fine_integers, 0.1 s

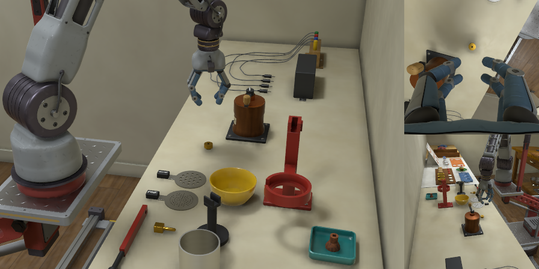R 568 411 977, 1 -1 -100, -95 -31 0, 38, tips 19 -27 147, 18 27 147, -18 26 146, -18 -27 146. Camera 855 -997 1619, -19 86 -47, 98 21 0
56785,41111,97718,25439,-18408,115,3820,1884,-2671,14670,1842,2749,14688,-1842,2646,14647,-1842,-2666,14635

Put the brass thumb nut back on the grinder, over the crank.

56677,41009,92618,25432,-18342,88,3839,1883,-2668,14673,1842,2738,14694,-1842,2616,14646,-1842,-2628,14644
